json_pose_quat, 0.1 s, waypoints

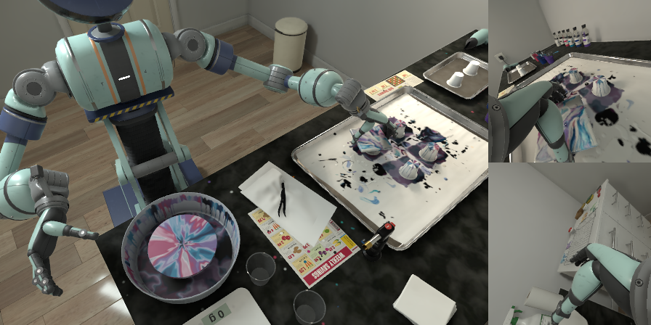R 603 -251 229, 86 50 -2, 49 -85 -20, 96, tips 15 -12 123, 21 106 124, 4 106 125, -13 107 122. L 542 656 56, 23 -2 -97, -23 -97 -3, 96, tips -6 12 118, 21 -122 114, 4 -108 125, -13 -109 121. Camera 1005 -86 846, -57 31 -76, 48 88 0
{"right": {"position": [0.603, -0.251, 0.229], "rotation": [0.250, -0.705, -0.115, -0.653], "gripper": 0.096, "thumb": [0.015, -0.012, 0.123], "index": [0.021, 0.106, 0.124], "middle": [0.004, 0.106, 0.125], "ring": [-0.013, 0.107, 0.122]}, "left": {"position": [0.542, 0.656, 0.056], "rotation": [0.002, -0.987, 0.116, -0.114], "gripper": 0.096, "thumb": [-0.006, 0.012, 0.118], "index": [0.021, -0.122, 0.114], "middle": [0.004, -0.108, 0.125], "ring": [-0.013, -0.109, 0.121]}}

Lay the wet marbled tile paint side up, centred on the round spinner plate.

{"right": {"rotation": [0.255, -0.704, -0.120, -0.652]}, "left": {"position": [0.542, 0.657, 0.057], "rotation": [-0.003, -0.987, 0.115, -0.113], "thumb": [-0.005, 0.006, 0.120], "index": [0.021, -0.122, 0.113], "middle": [0.004, -0.105, 0.125], "ring": [-0.013, -0.106, 0.122]}}
